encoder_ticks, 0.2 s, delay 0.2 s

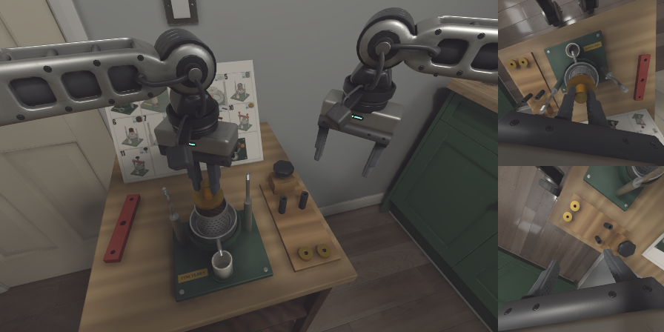R joints 105 64 -101 113 -83 89 -86, 400 -277 1017, 0 0 -100, 71 71 0, 78. L joints 96 10 -93 89 -84 89 -131, 418 -24 1005, -1 0 -100, 50 87 -1, 21. Torso joints 438. Base. Camera 121 -22 1316, 71 -19 -68, -26 -97 0
3245,2773,893,3336,1103,3065,1068,78,3135,2163,995,3064,1092,3055,557,21,438,0,0,2048

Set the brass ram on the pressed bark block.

3245,2774,893,3336,1103,3064,1068,78,3114,2152,980,3033,1069,3036,536,13,438,0,0,2048
